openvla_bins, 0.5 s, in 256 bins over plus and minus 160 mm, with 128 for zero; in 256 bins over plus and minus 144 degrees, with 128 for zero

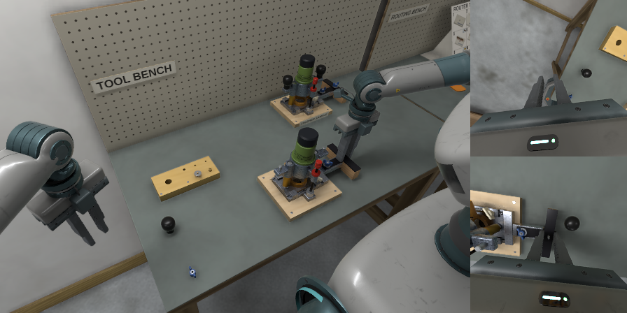R 356 -4 995, -1 70 71, 88 -33 34, 25. L -304 166 662, 0 70 71, 52 -61 60, 26. Base. Camera 761, 0 -70 -71

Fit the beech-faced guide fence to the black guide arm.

128 124 124 128 128 128 79 128 128 128 128 128 128 51 128 128 128
